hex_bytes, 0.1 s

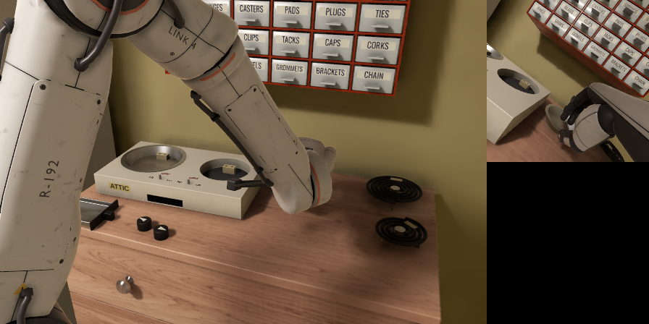R 114 454 816, 10 85 52, 17 -52 83, 20, tips 21 46 177, 33 87 178, 9 87 177, -14 57 94, -30 56 84. Base. Camera 505, 0 43 90, 100 0 0

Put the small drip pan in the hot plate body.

7FF7F68457F180F808DAD800800800800800800800800800800800800800800800800800800
